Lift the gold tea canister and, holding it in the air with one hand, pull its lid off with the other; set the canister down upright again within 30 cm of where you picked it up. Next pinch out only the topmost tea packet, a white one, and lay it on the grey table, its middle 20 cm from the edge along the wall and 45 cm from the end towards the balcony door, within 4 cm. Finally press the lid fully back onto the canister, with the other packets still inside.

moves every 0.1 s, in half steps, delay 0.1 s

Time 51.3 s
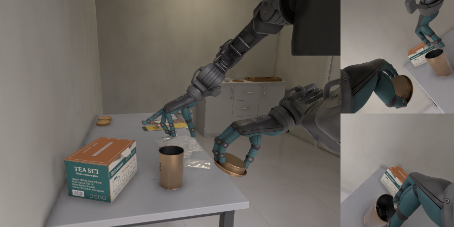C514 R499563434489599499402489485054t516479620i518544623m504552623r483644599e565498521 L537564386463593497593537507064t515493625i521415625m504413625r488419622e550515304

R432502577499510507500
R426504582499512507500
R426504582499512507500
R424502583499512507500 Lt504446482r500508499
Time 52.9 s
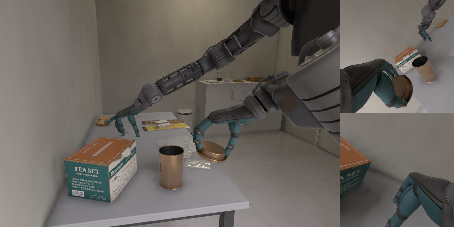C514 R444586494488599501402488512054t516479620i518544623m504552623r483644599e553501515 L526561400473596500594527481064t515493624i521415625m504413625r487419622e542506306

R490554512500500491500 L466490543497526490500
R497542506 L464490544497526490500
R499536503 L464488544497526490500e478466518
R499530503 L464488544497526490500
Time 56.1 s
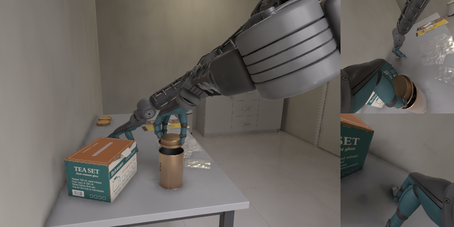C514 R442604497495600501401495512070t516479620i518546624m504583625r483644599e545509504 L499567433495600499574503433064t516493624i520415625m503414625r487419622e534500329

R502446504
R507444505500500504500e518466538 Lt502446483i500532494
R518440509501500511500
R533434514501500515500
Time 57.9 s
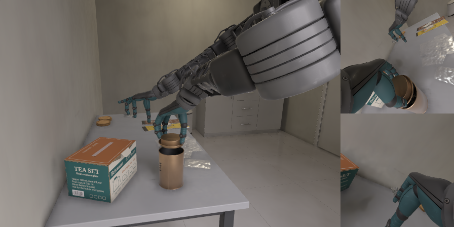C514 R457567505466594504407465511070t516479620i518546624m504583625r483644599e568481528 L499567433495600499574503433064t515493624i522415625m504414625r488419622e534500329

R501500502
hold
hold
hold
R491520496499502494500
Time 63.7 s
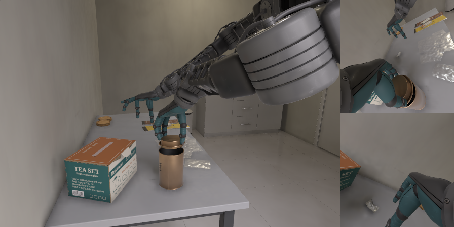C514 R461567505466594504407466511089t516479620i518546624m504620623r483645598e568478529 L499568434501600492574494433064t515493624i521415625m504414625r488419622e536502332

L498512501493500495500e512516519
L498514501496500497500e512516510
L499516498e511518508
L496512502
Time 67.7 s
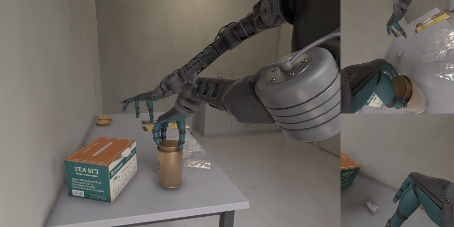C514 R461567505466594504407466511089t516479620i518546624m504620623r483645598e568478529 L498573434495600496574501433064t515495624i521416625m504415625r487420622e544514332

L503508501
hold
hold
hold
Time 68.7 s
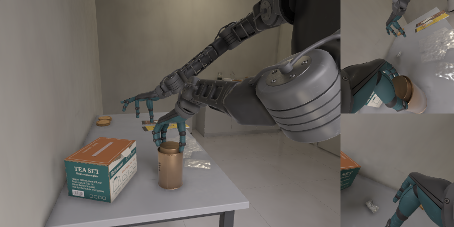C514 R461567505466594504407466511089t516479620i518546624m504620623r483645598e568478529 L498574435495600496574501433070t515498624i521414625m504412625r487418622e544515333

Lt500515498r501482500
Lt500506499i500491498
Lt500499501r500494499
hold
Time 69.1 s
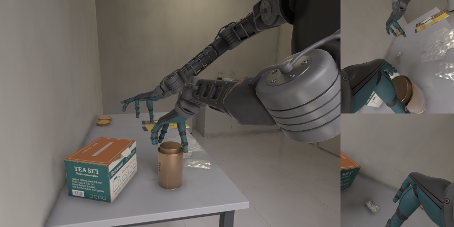C514 R461567505466594504407466511089t516479620i518546624m504620623r483645598e568478529 L498574435495600496574501433096t515515622i521395624m504394625r488397622e544515333

Lt500498501
Li500497499r500499500
hold
hold
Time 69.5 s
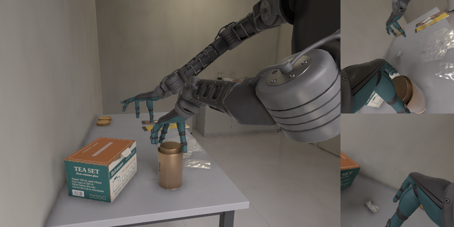C514 R461567505466594504407466511089t516479620i518546624m504620623r483645598e568478529 L498574435495600496574501433096t515513623i521397625m504394625r487393621e544515333

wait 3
L500498500
hold
hold
L500490500
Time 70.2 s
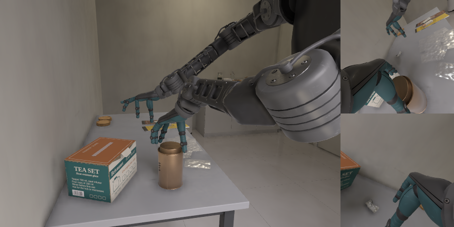C514 R461567505466594504407466511089t516479620i518546624m504620623r483645598e568478529 L498574435495600496574501433096t515513623i521395625m504394625r487393621e544515333

L500472500
L499456498
L500450496503500501500e485482485
L507446487506500503500
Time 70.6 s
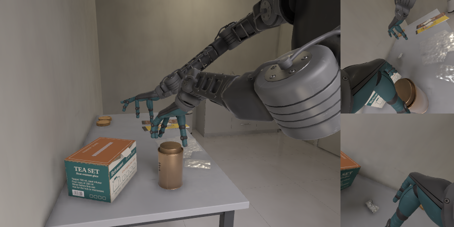C514 R461567505466594504407466511089t516479620i518546624m504620623r483645598e568478529 L498569434495600496574501433096t515513623i521395625m504394625r487393621e543513332

L514442475511500508500
L521436462515500512500
L526432450520502517500
L528432447523502517500
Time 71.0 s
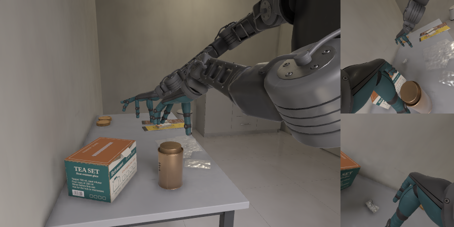C514 R461567505466594504407466511089t516479620i518546624m504620623r483645598e568478529 L501555429487599506573513433096t515512623i521395625m504394625r487393621e542512322

L528436449522500516500e522502418
L523446458518500513500
L517458468513500511500
L512474480508500507500
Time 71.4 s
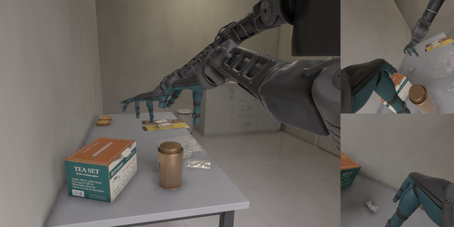C514 R461567505466594504407466511089t516479620i518546624m504620623r483645598e568478529 L506542419476595520571531436096t515512623i521395625m504394625r487393621e547513305

hold
hold
L498500501
hold
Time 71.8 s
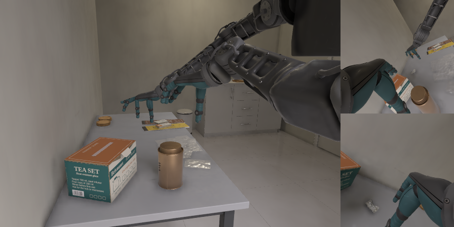C514 R461567505466594504407466511089t516479620i518546624m504620623r483645598e568478529 L507540418475594523570534437096t515512623i521395625m504394625r487393621e549513301

hold
hold
hold
hold
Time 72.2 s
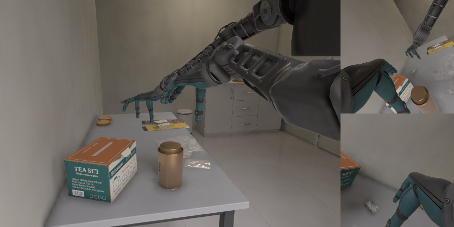C514 R461567505466594504407466511089t516479620i518546624m504620623r483645598e568478529 L507539418475594523570534437096t515512623i521395625m504394625r487393621e549513301

hold
hold
hold
hold
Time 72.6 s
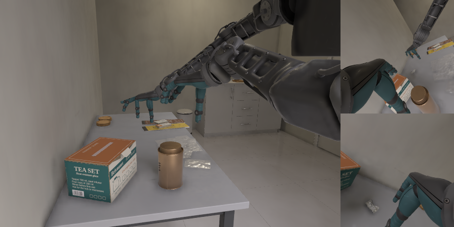C514 R461567505466594504407466511089t516479620i518546624m504620623r483645598e568478529 L507540418475594522570534437096t515512623i521395625m504394625r487393621e549513301

done
